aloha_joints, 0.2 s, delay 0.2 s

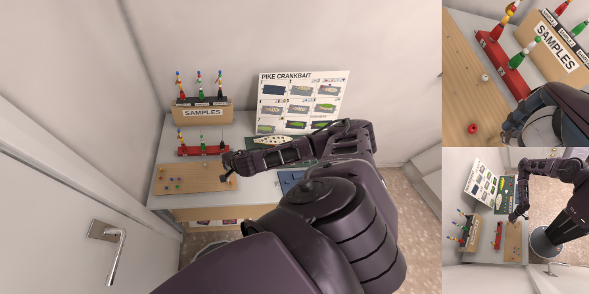R joints 30 70 -76 126 7 -63 88, 368 -249 67, 0 0 -100, 99 -16 0, 0, tips 13 34 105, 20 44 106, 5 47 106, -8 34 53, -18 33 48. Torso joints 807. Base. Head -34 54. Camera 111 -44 669, 49 -33 -81, -56 -83 0
[0.518, 1.221, -1.318, 2.206, 0.121, -1.091, 1.544, 0.00, 0.013, 0.034, 0.105, 0.020, 0.044, 0.106, 0.005, 0.047, 0.106, -0.008, 0.034, 0.053, -0.018, 0.033, 0.048, 0.807, 0.000, 0.000, 0.000, -0.592, 0.942]

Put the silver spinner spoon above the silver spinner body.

[0.542, 1.309, -1.302, 2.370, 0.171, -1.117, 1.474, 0.00, 0.013, 0.038, 0.103, 0.019, 0.042, 0.105, 0.005, 0.043, 0.105, -0.008, 0.034, 0.052, -0.018, 0.034, 0.046, 0.807, 0.000, 0.000, 0.000, -0.592, 0.942]
